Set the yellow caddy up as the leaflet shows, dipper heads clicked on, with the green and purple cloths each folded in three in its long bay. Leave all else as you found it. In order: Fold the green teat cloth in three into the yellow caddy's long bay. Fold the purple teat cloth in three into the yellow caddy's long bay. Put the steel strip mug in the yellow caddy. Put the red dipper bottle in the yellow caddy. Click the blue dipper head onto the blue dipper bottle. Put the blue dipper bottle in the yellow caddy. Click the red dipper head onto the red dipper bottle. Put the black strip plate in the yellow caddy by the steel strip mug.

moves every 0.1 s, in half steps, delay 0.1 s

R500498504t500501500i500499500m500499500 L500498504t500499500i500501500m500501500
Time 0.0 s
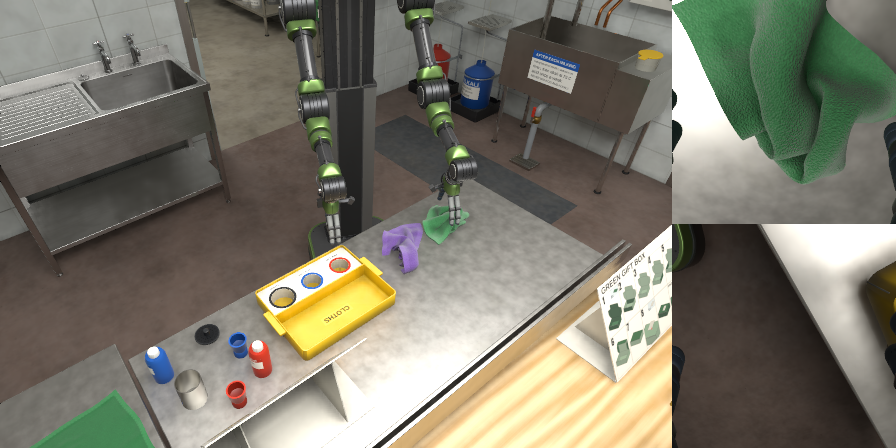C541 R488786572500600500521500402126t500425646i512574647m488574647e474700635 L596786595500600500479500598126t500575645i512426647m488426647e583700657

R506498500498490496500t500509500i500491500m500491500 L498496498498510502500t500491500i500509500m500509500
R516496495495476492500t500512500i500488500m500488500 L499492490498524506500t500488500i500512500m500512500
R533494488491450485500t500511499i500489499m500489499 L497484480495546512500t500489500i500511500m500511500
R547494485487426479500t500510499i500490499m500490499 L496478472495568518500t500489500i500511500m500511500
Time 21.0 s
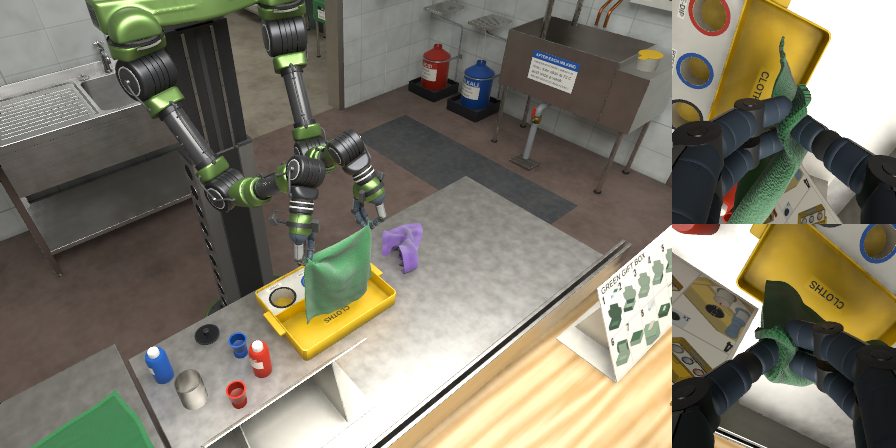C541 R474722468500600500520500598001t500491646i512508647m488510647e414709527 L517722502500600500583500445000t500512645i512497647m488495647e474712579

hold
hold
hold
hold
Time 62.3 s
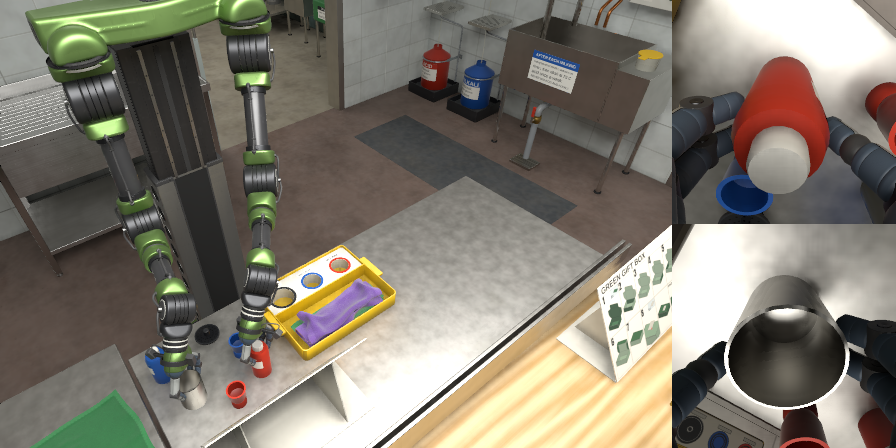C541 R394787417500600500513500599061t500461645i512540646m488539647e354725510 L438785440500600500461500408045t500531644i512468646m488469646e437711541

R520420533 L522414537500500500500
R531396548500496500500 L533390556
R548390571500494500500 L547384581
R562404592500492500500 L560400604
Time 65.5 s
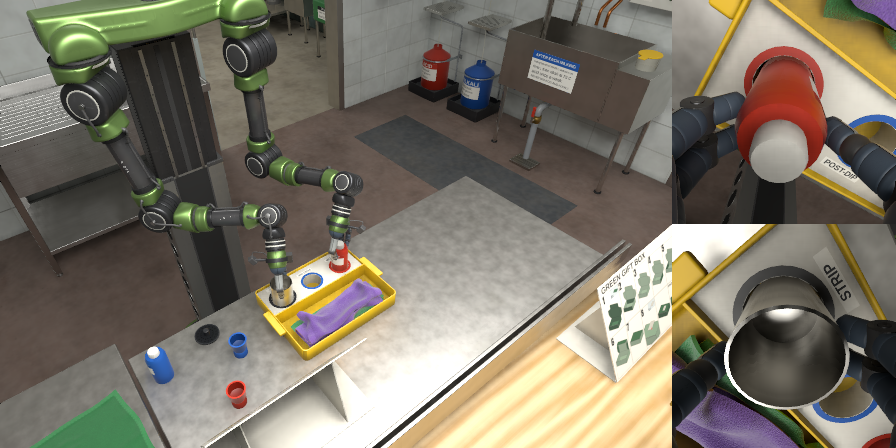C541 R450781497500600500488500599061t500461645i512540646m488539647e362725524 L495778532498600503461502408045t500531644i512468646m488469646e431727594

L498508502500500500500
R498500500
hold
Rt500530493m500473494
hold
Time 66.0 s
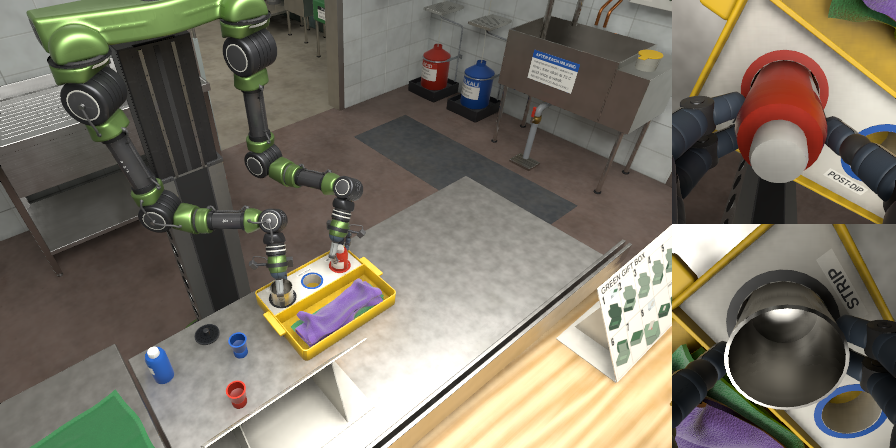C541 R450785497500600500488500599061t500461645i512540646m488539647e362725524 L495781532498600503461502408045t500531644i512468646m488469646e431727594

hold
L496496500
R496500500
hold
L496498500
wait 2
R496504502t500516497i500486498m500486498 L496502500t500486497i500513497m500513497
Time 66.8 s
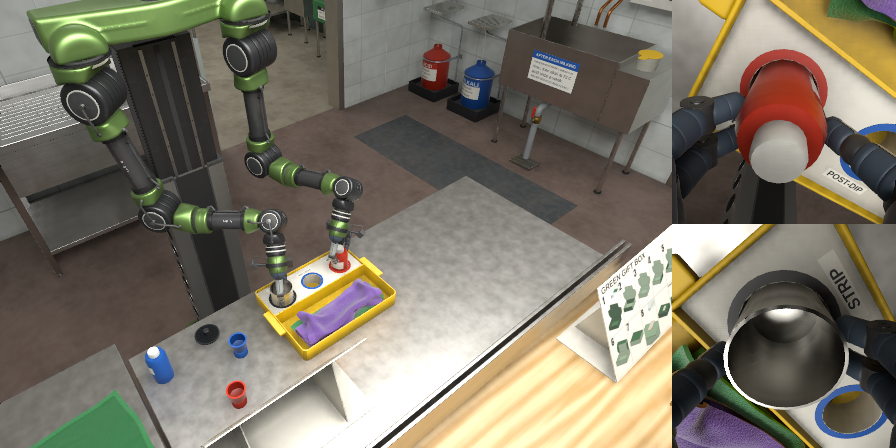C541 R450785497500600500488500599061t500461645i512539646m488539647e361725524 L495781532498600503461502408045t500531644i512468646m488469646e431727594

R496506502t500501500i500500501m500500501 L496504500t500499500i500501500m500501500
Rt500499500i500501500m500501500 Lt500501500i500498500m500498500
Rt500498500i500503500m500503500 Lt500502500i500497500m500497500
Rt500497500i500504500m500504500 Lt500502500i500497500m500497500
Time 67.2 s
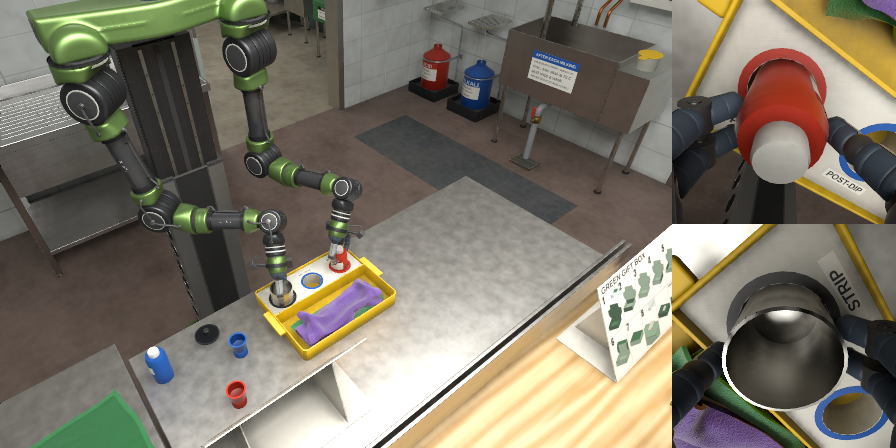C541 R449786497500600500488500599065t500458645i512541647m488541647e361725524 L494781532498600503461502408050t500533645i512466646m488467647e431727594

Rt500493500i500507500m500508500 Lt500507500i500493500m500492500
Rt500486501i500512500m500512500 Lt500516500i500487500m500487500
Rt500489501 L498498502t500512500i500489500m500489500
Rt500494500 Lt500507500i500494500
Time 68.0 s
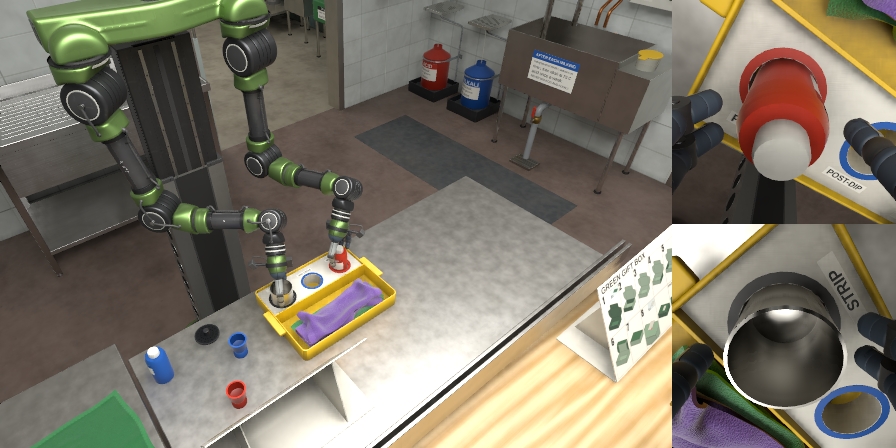C541 R449784497500600500488500599092t500445645i512554647m488554647e361726524 L494780532497600503461502408077t500548645i512453646m488453647e431727594

R463396476498504500500 L489384491
R431404452500506500500 L458398461
R404430432500508502500 L426430427
R383460416500510502500 L400466399498500500500
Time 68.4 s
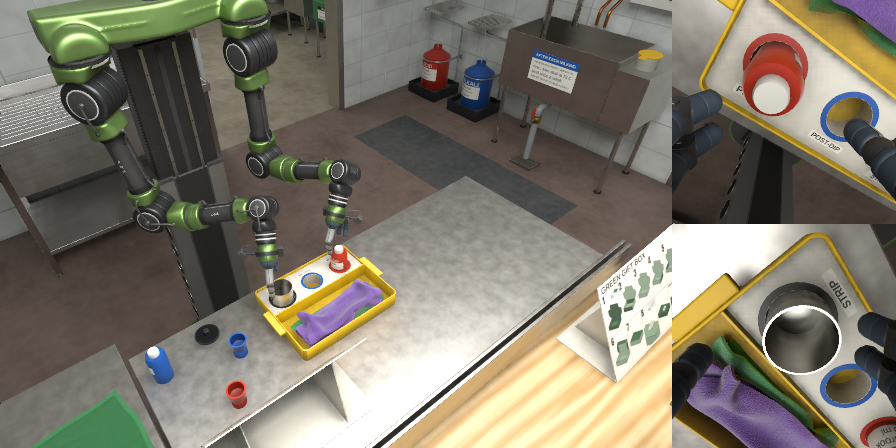C541 R443768492500600500490500600092t500445645i512554647m488554647e358726524 L491763528498600503461502408077t500548645i512453646m488453647e432727593

R376482408500512500500 L389484387
R372494406500512500500 L385494384
R372498408500512500500 L385498384
R373498410498512502500 L385500384498502500500
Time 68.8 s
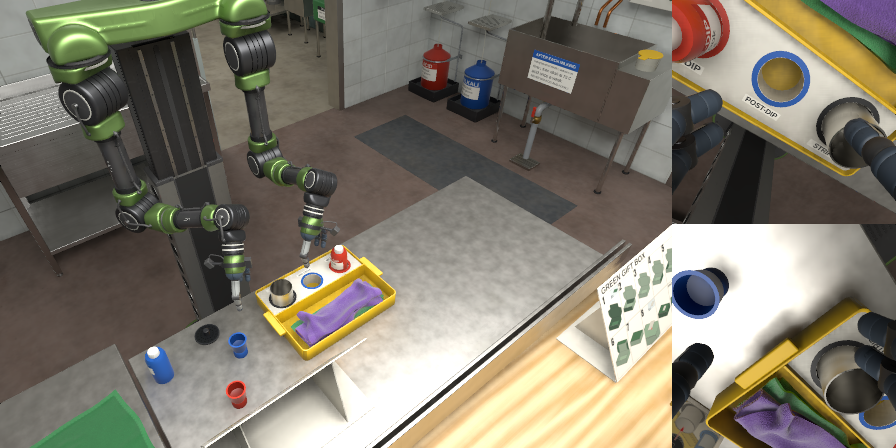C541 R422765476500600501497499600092t500445645i512554647m488554647e345727526 L473760509498600503461502408077t500548645i512453646m488453647e433727593

R374498408498512502500 L387500387
R374500408498512502500 L387500385496500500500
R374500408498512500500 L387500385
R374500408498512500500 L385500384496500500500
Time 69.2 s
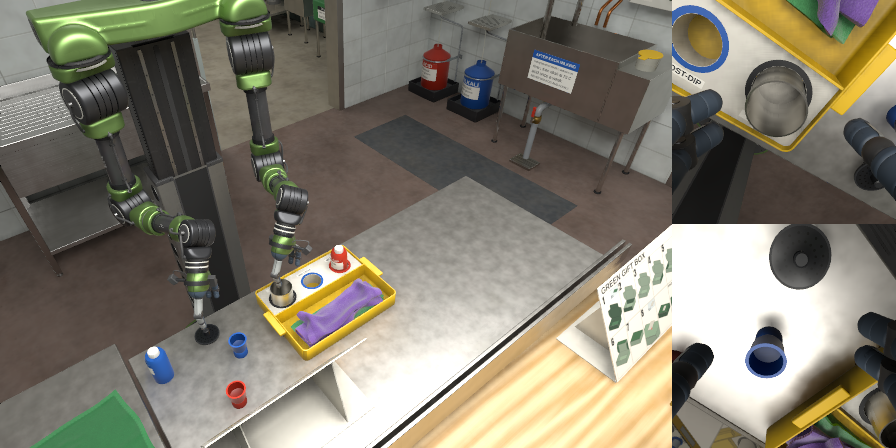C541 R400765460500600501504499600092t500445645i512554647m488554647e337726532 L454760490499600502460502408077t500548645i512453646m488453647e435727585

R374498408498512500500 L387506387
R377498410498510502500 L393528391
R383498414498510502500 L400556397496500500500
R404498430498508502500 L410580408
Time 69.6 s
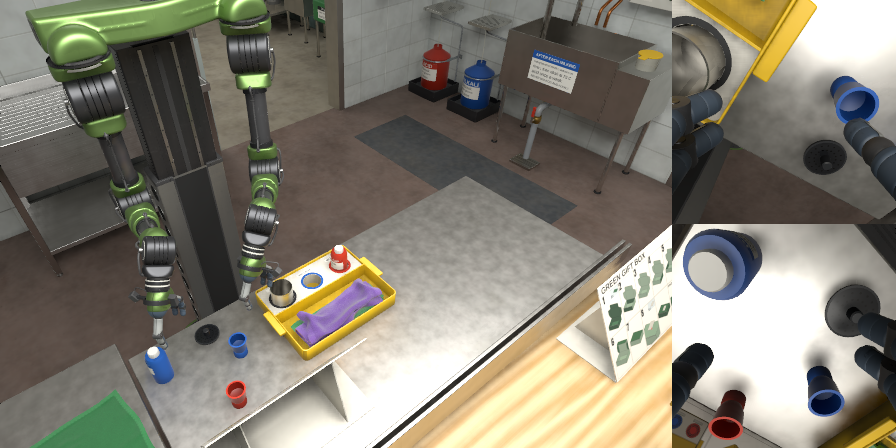C541 R379765445500600501511499599092t500445645i512554647m488554647e338726536 L435763470499600502460501408077t500548645i512453646m488453647e435725572

R429498447498508502500 L419590419
R460498469 L438580438
R481498487 L455562455498500500500
R494498500 L475538476
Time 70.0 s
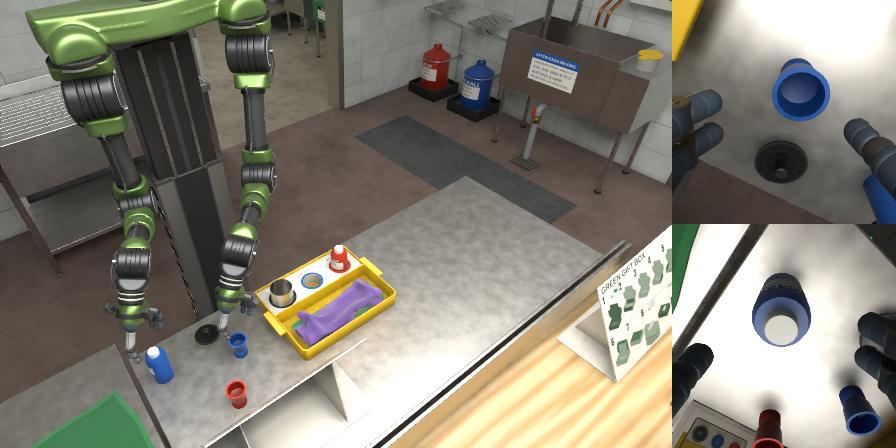C541 R367765436500600500515500599092t500445645i512554647m488554647e342727534 L421777457499600501460501408077t500548645i512453646m488453647e432721560

L489518491
hold
hold
hold
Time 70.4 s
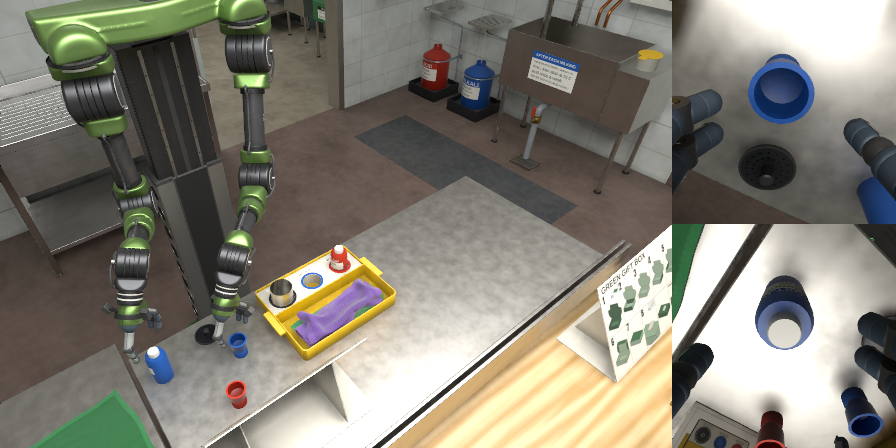C541 R367765436500600500515500599092t500445645i512554647m488554647e342727534 L419780455500600500460500408077t500548645i512453646m488453647e431720557

hold
hold
hold
R504498504 L504498504
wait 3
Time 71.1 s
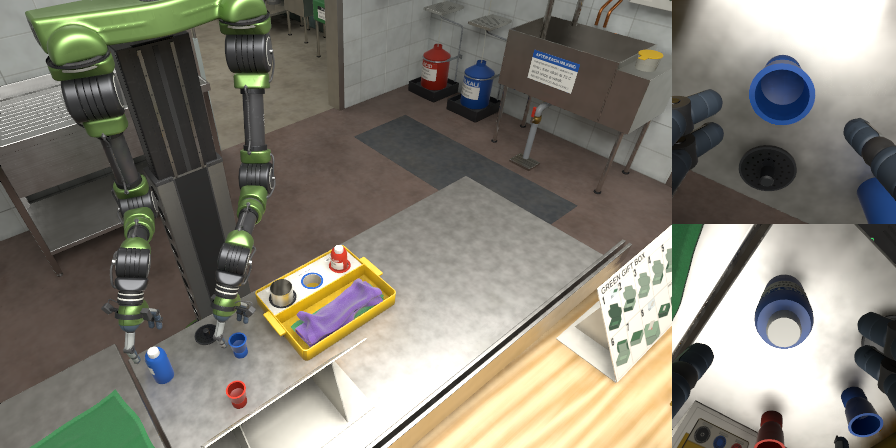C541 R367765436499600500515500599092t500445645i512554647m488554647e342727534 L419780455500600500460500408077t500548645i512453646m488453647e431720557

L502500502
R500498502
hold
R502510500 L502506502
R504532498500500498500 L504518502
R506556498 L504536500
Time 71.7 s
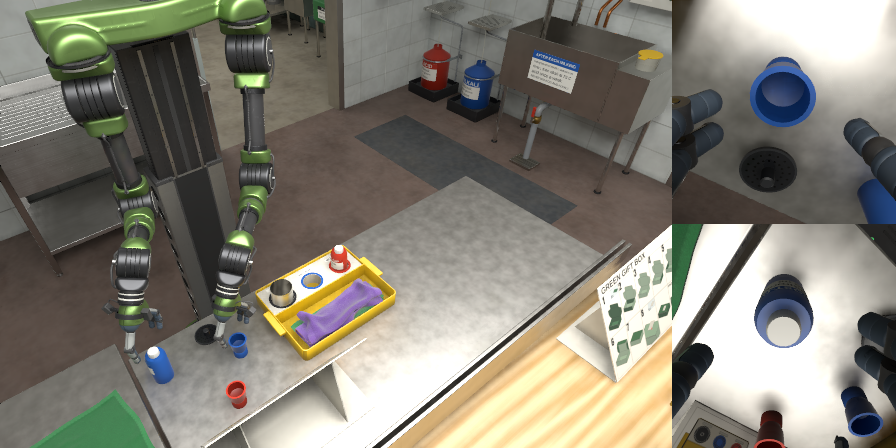C541 R367765436499600500515500599092t500445645i512554647m488554647e342727533 L420781455500600500460500408077t500548645i512453646m488453647e431720557

R504576500 L504550500
R504582500 L504556502498500498500
R502576502 L502550502
R500556504 L500536502
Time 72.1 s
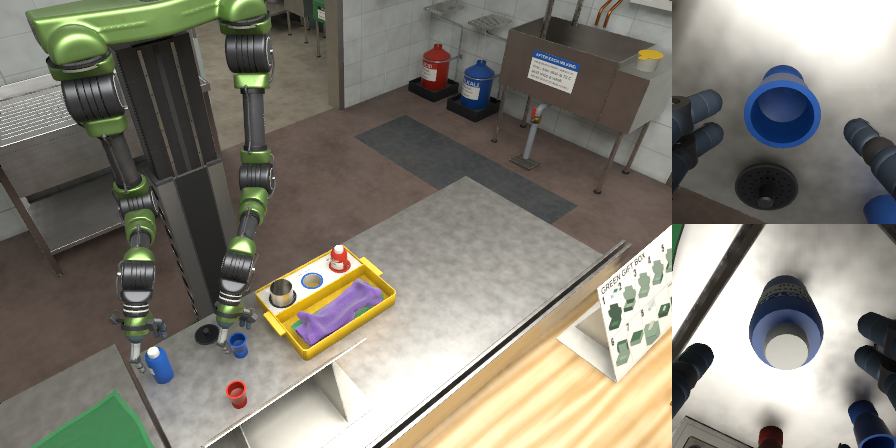C541 R368777435500600500515500599092t500445645i512554647m488554647e342727534 L421788454500600500460500408077t500548645i512453646m488453647e431720556

R500530504 L500518502
hold
hold
hold
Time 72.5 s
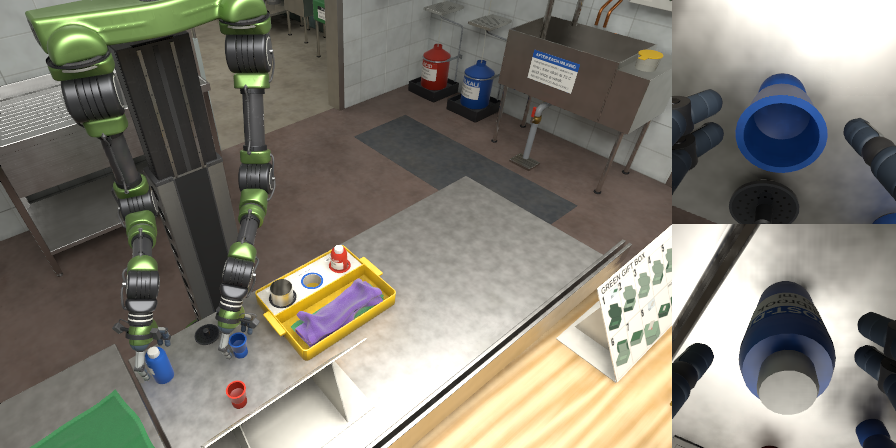C541 R368784435500600500515500599092t500445645i512554647m488554647e342727534 L421793454501600500460500408077t500548645i512453646m488453647e431719555

R500502502t500505500i500496500m500497500 L500500504500500502500t500495500i500504500m500504500
R500504502t500513500i500488500m500489500 L500502504t500487500i500512500m500512500
Rt500513500i500488500m500489500 Lt500487500i500512500m500512500
Rt500512500i500488500m500489500 Lt500488500i500512500m500512500
Rt500512500i500488500m500488500 Lt500488500i500512500m500512500
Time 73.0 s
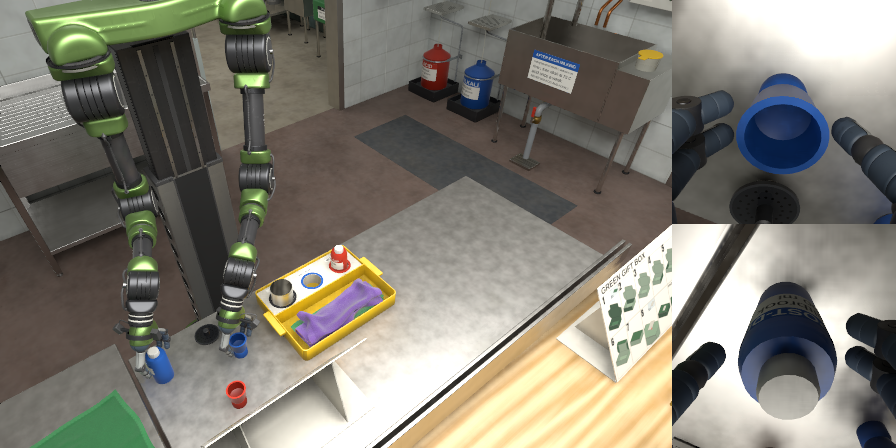C541 R368785435500600500515500599073t500455645i512545647m488545647e342727534 L421794455500600500460500408058t500538645i512462647m488462647e431719555

Rt500512500i500488500m500488500 Lt500489500i500512500m500512500
Rt500512500i500488500m500488500 Lt500489500i500512500m500512500
Lt500495499i500504499m500504499
Rt500510497i500492498m500492498 L500500502t500483494i500511496m500512496
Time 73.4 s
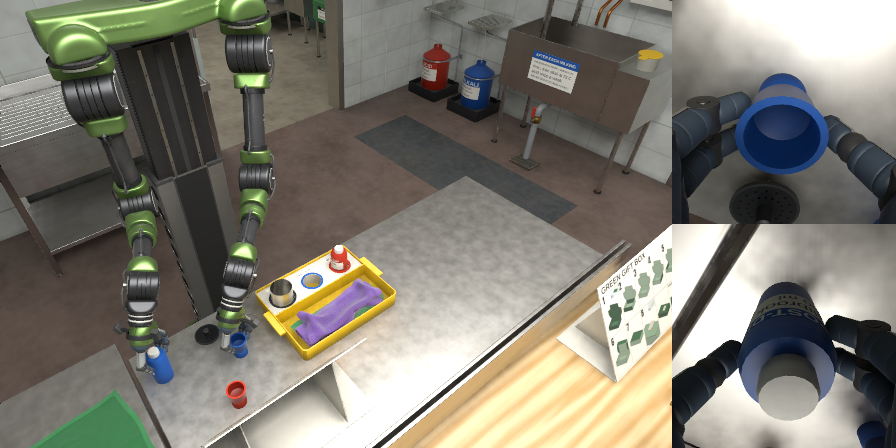C541 R368785435500600500515500599049t500467646i512533647m488534647e342727534 L421793454500600500460500408041t500530646i512472648m488471648e431719555

Rt500522493i500484496m500483496 Lt500472488i500520493m500520493
Rt500530488i500477493m500476493 Lt500471487i500523492m500523492
Lt500471488i500525492m500525492
Rt500529489i500475493m500474493 Lt500472489
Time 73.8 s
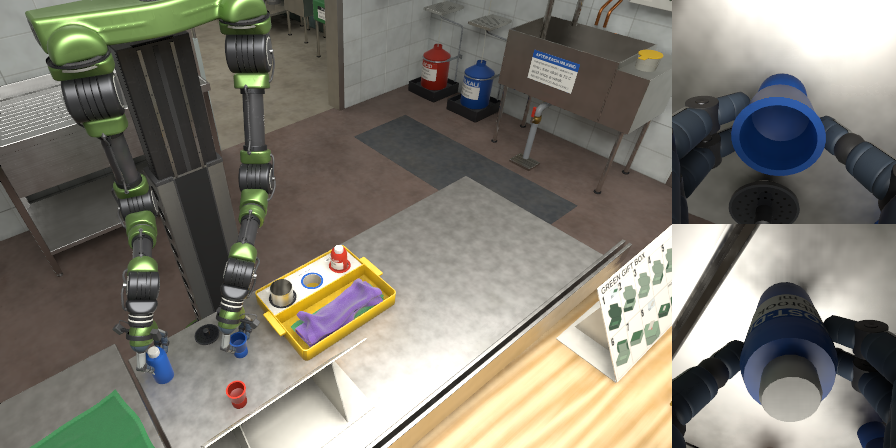C541 R368785435500600500515500599046t500470644i512532647m488533647e342727534 L420794454500600500460500408039t500527644i512471647m488471647e431719555

L502494504
L506476506
R502494504 L509452511
R507476508 L517416517
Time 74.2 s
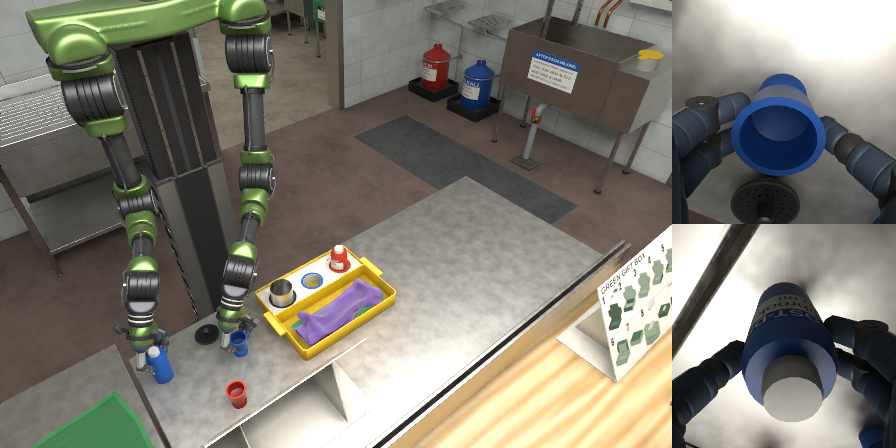C541 R368785435500600500515500599045t500470644i512532647m488533647e342727534 L421792455500600500460500408039t500527644i512471647m488471647e431720556

R517452515500498502500 L523386523
R529416524 L528364528
R540388533500496500500 L532356534
R553372543500496500500 L545362545
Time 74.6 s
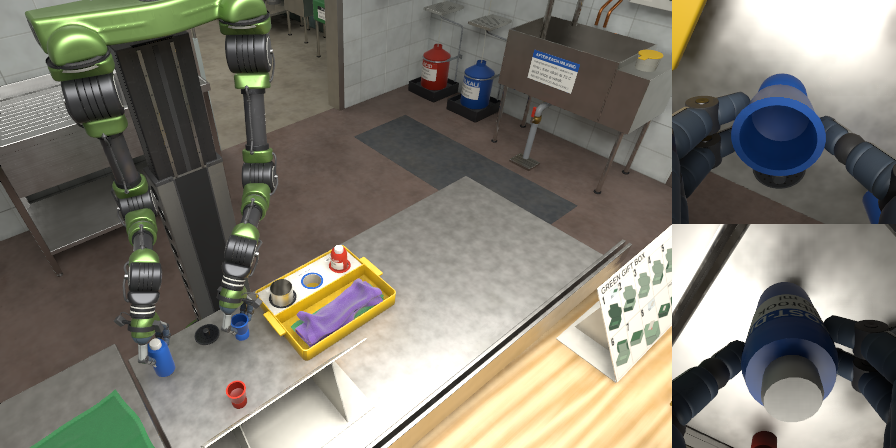C541 R371776437500600500514500599045t500470644i512532647m488533647e341727535 L425773458500600499460499408039t500527644i512471647m488471647e432722561

R569376556500494500500 L560376558
R588398570500494500500 L581408577
R603426583500492500500 L598438592
R614456591500492500500 L608468603
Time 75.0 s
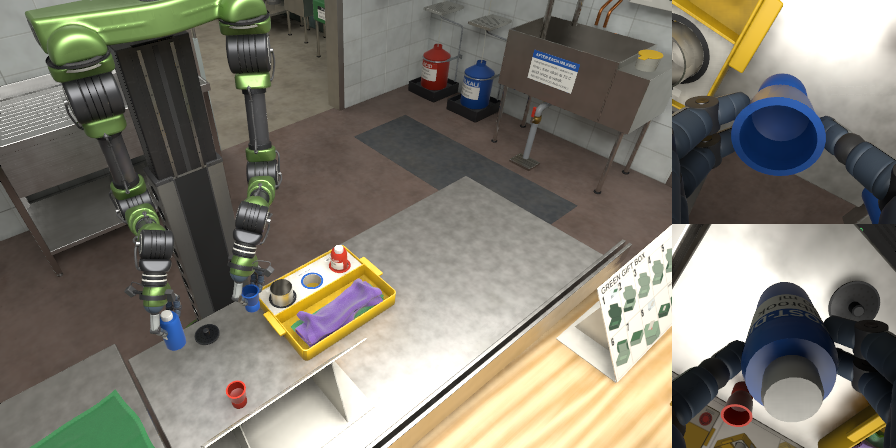C541 R383757446500600499511501599045t500470644i512532647m488533647e340727534 L435753468500600499460499408039t500527644i512471647m488471647e435723566

R622478598502492498500 L613486607
R624492600502492498500 L613496609
R624498600502490498500 L613500607
R624498600500490500500 L613500607
